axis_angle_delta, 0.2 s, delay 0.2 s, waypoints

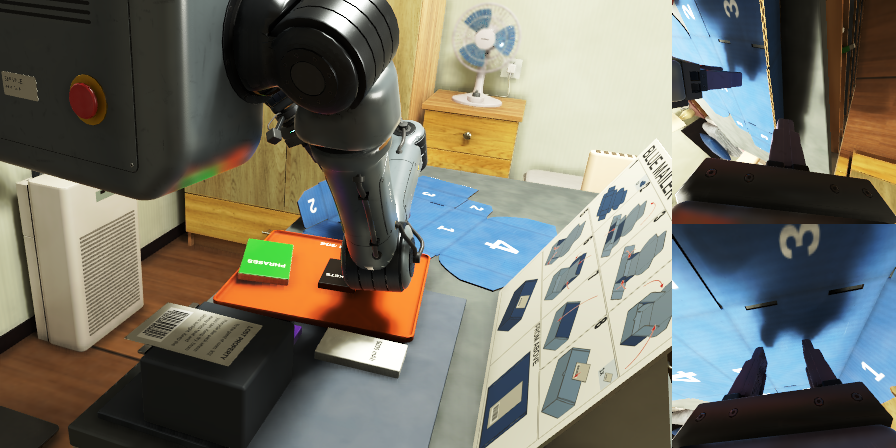R 602 -131 962, 42 -6 -91, 13 99 0, 50. L 635 44 1022, 30 -52 -80, 31 85 -43, 0. Base. Camera -491 -507 1403, 84 39 -38, 44 -89 7

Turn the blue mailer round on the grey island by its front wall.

right position: 3.5 5.0 6.1; rotation: -0.93 0.36 -0.10 7.9
left position: -1.1 5.0 3.0; rotation: 0.49 -0.36 -0.80 8.2
base: 0.0 -0.1 0.0
